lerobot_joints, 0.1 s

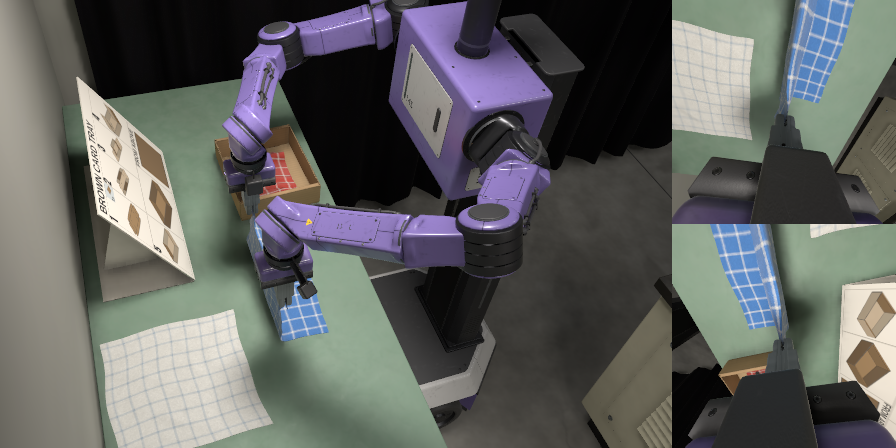R joints 78 13 102 84 -62 -121 20, 502 15 153, 0 0 -100, 100 0 0, 3. L joints 122 50 48 104 -49 -83 -22, 500 254 151, -1 0 -100, -100 0 1, 2. Torso joints 762. Base. Camera 704 939 1185, -26 -60 -75, -94 33 7
{"right_j1.pos": 77.5, "right_j2.pos": 13.1, "right_j3.pos": 102.5, "right_j4.pos": 83.8, "right_j5.pos": -61.6, "right_j6.pos": -121.3, "right_j7.pos": 20.1, "right_grip.pos": 3, "left_j1.pos": 121.9, "left_j2.pos": 49.7, "left_j3.pos": 47.8, "left_j4.pos": 104.1, "left_j5.pos": -49.5, "left_j6.pos": -83.0, "left_j7.pos": -22.3, "left_grip.pos": 3, "t1.pos": 762.1, "forward.pos": 0.0, "left.pos": 0.0, "turn_left.pos": 0.0}

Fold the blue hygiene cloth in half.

{"right_j1.pos": 75.0, "right_j2.pos": 10.7, "right_j3.pos": 103.8, "right_j4.pos": 77.4, "right_j5.pos": -66.4, "right_j6.pos": -119.6, "right_j7.pos": 14.5, "right_grip.pos": 4, "left_j1.pos": 117.5, "left_j2.pos": 46.2, "left_j3.pos": 48.6, "left_j4.pos": 98.0, "left_j5.pos": -50.2, "left_j6.pos": -80.3, "left_j7.pos": -25.6, "left_grip.pos": 3, "t1.pos": 762.5, "forward.pos": 0.0, "left.pos": 0.0, "turn_left.pos": 0.0}
